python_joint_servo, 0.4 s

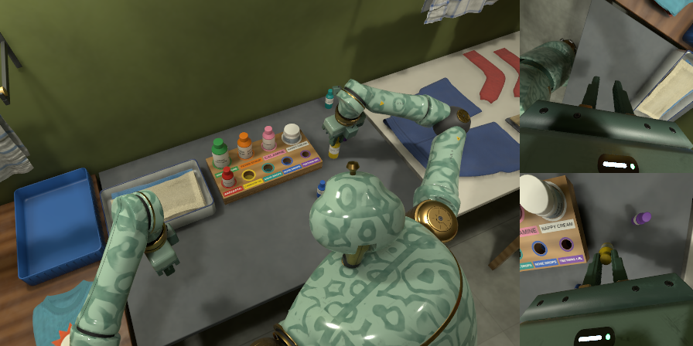R joints 132 67 -81 118 -131 130 16, 540 -325 89, 20 -5 -98, -21 -98 1, 18. L joints 154 58 -88 110 -120 151 83, 480 285 191, 1 0 -100, 100 -6 1, 25. Torso joints 58. Base. Camera 63 326 967, 48 -36 -80, -64 -77 -4
right.servo_j([2.312, 1.172, -1.410, 2.064, -2.283, 2.271, 0.284])
right.gripper.move(0.018)
left.servo_j([2.693, 1.021, -1.536, 1.919, -2.102, 2.634, 1.443])
left.gripper.move(0.025)
torso.move(0.058)
base.move(0.000, 0.000, 0.000)

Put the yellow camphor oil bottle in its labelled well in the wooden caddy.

right.servo_j([2.397, 1.103, -1.417, 1.990, -2.285, 2.359, 0.224])
right.gripper.move(0.014)
